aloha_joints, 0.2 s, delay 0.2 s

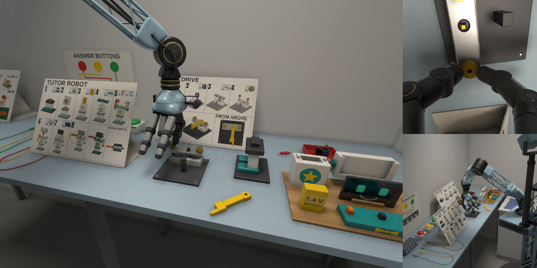R joints -42 50 -52 107 48 53 138, 685 46 87, -5 -1 -100, -99 -14 5, 15, tips 0 -20 175, 30 120 162, 0 18 177, -30 116 164. Torso joints 491. Base. Camera 246 -341 369, 78 48 -41, 53 -85 0
[-0.733, 0.864, -0.909, 1.865, 0.844, 0.919, 2.404, 0.10, 0.000, -0.020, 0.175, 0.030, 0.120, 0.162, 0.000, 0.018, 0.177, -0.030, 0.116, 0.164, 0.491, 0.000, 0.000, 0.000]

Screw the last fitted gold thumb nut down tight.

[-0.714, 0.820, -0.866, 1.868, 0.769, 0.892, 2.191, 0.10, 0.000, -0.020, 0.175, 0.030, 0.121, 0.161, 0.000, 0.018, 0.177, -0.030, 0.118, 0.163, 0.491, 0.000, 0.000, 0.000]
